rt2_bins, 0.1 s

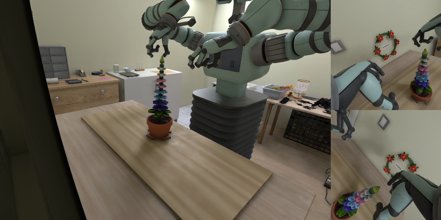R 511 12 1140, 1 0 -100, 99 14 1, 33, tips 13 8 92, 13 71 93, 6 36 62. L 492 199 1129, -7 -50 -87, -99 13 0, 33, tips 13 -8 92, 13 -70 93, 6 -37 62. Camera 901 557 1207, -58 -72 -37, -79 61 5

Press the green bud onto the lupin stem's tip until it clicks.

0 126 114 131 128 128 128 149 128 128 128 128 128 128 128 128 128 128 128 128 128 128 128 152 128 128 128 128 128 128 128 128 128
